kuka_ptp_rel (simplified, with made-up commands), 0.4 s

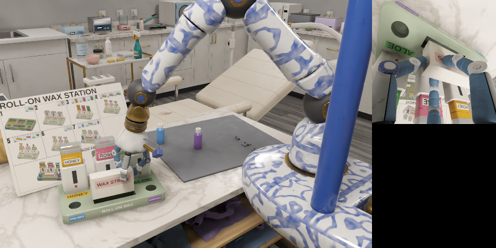R joints -47 38 2 105 -10 25 -21, 411 381 108, 19 13 -97, 18 97 17, 30, tips 0 -23 145, 21 12 146, -19 11 146. Torso joints 584. Base. Camera -363 748 622, 74 -55 -39, -59 -80 1

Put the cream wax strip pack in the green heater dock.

PTP_REL {A1 0.92, A2 0.36, A3 0.65, A4 -0.12, A5 0.27, A6 0.06, A7 -0.71}
GRIP(15.9)
